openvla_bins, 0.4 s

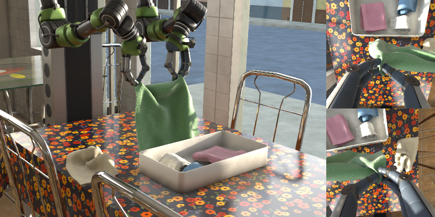R -94 -93 1603, 2 98 21, -83 13 -55, 0, tips 0 -11 144, 12 3 146, -12 4 147. L 54 -119 1700, 3 98 20, -83 13 -55, 0, tips 0 10 144, 12 -6 147, -12 -5 147. Base. Camera 1391, 2 -96 -26

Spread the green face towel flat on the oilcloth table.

117 148 150 137 127 132 0 128 128 128 128 128 128 128 128 128 118 149 151 139 126 134 0 128 128 128 128 128 128 128 128 128 128 128 128
